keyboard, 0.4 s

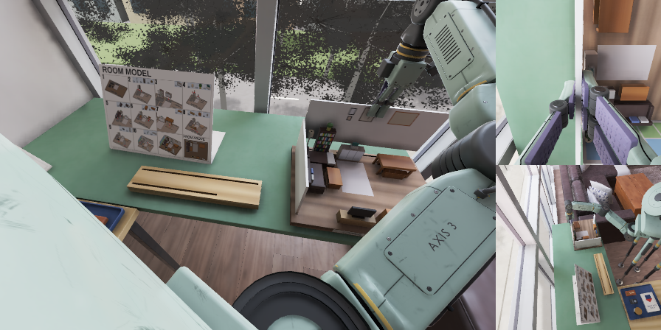R 387 310 501, -2 100 1, -17 0 -99, 5. Base. Head 34 48. Camera 514, 0 74 67, 100 0 0

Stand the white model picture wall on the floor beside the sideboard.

> d3 f29 s4 x5
